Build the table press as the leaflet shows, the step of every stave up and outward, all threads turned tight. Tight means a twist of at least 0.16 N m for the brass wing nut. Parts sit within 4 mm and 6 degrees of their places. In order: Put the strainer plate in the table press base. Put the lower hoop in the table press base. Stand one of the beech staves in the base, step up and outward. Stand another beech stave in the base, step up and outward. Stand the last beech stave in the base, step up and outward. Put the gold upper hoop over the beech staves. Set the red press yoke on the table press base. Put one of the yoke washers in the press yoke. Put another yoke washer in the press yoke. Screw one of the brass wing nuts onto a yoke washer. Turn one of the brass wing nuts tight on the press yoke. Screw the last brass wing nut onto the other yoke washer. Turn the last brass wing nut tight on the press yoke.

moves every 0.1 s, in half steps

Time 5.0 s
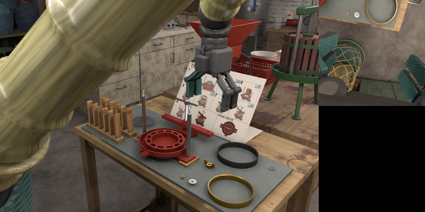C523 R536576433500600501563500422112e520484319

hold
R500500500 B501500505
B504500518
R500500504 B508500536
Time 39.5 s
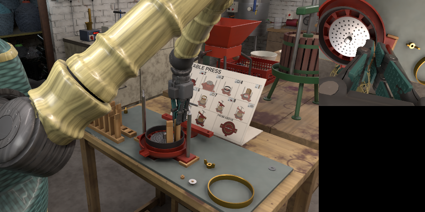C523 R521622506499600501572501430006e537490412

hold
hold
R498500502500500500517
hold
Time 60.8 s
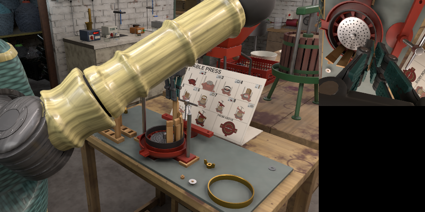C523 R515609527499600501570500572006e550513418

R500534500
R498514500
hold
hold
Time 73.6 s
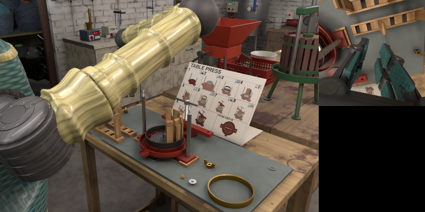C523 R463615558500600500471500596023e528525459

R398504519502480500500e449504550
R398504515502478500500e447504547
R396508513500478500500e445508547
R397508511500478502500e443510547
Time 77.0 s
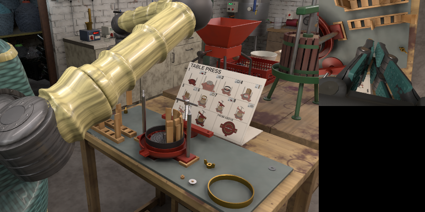C523 R465600562500600501465499594006e526521459

R586488438500520500500e561484427
R579490427500520500500e559482421
R572490420498520500500e556484417
R564490413498520500500e552486414
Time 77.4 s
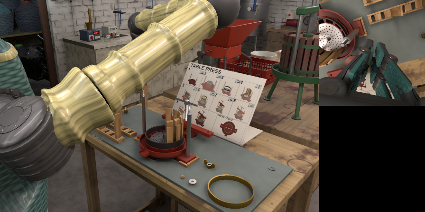C523 R483598546500600501480498598006e539517441

R557494409498520500500e550488412
R549496404498520500500e547488408
R541498401498522500500e543492407
R533502399498524500500e537494407
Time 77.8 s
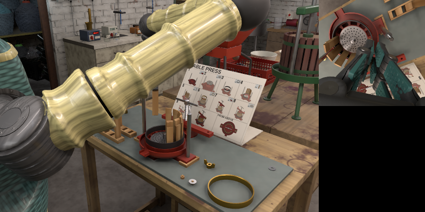C523 R494597526500600501496499600006e550515421

R525504398498524500500e535494405
R517508405498524500500e528498416
R511514419498526500500e520500432
R505526446498524500500e514504459
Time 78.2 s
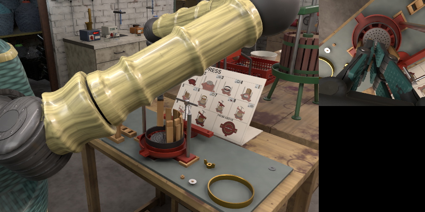C523 R499599505500600501515499599006e556515402

R501534470498520500500e507508485
R499550490498512500500e506516505
R498562498e507522515
R498550500
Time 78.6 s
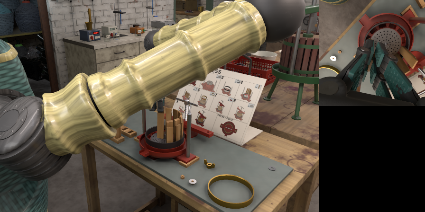C523 R499610501500600500524500597006e558518401

R500532500
R498514500
R498504500
hold
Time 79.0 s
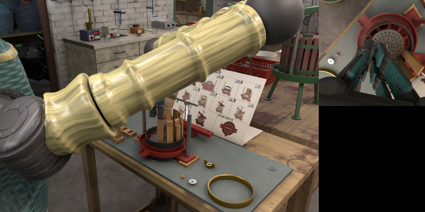C523 R499614501500600501524499597006e558519403

hold
R498504496
R499510490502502498500
R499514492
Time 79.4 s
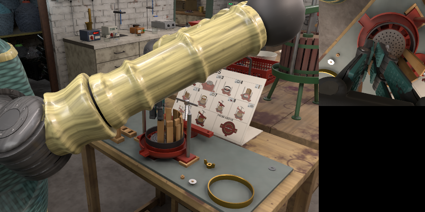C523 R499616500501600502525498597006e559519402

R498514496
R500520500
R500522502
R498520500e506514505
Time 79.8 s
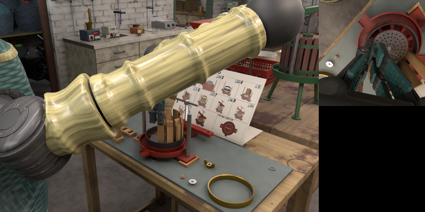C523 R499620500501600501525498597006e559521403

R498518500
hold
R500502500
hold
hold
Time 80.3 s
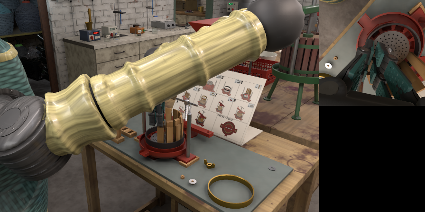C523 R499622499501600501525498597006e559522403

R500500500500500500517
hold
hold
hold
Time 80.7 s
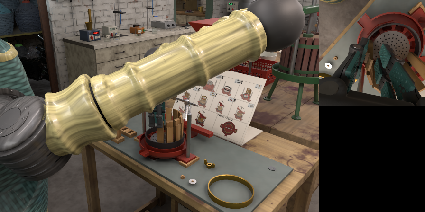C523 R499622499501600502525498597023e560522403

R498496500
R498478502
R500462502500502500500
R498466502500516500500
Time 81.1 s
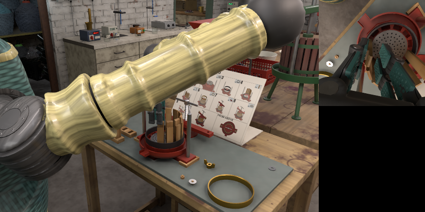C523 R499618500501600502526498597023e559520402

R494482503500530500500e494488501
R489488509500538500500e491488511
R485490513498542500500e488484517
R478490516498544500500
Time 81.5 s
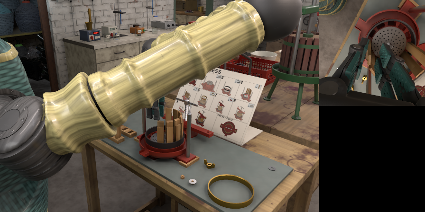C523 R497614501501600501550499586023e557517404

R474490522500544500500
R470490525500544500500
R467490529500544500500e476478538
R463492533500544500500e476482542
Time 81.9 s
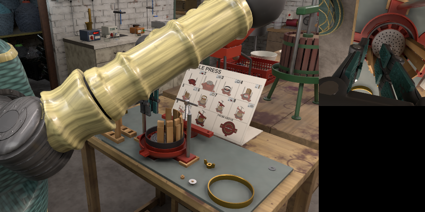C523 R491612506501600501576499565023e552511412

R461492535500544500500e472480546
R459492536500544500500
R454494538500544500500
R454496538502544500500
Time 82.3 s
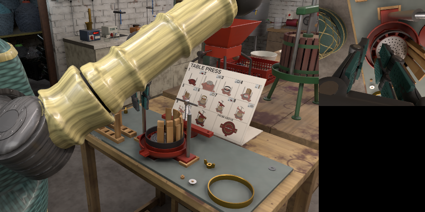C523 R483611513501600500592499539023e544506423

R454496538502544502500e462482547
R454496538500544502500e462486547
R456500538500544500500e460484547
R459502536502544500500e458484544
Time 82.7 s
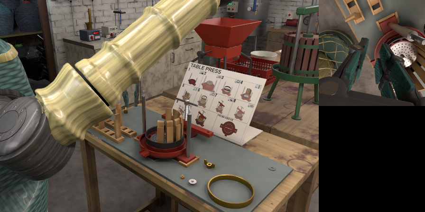C523 R472611523500600500600500503023e535502433

R461504535502544500500e458484542
R465510529500542500500e460486539
R467514527500544500500e461488537
R472518524502544500500
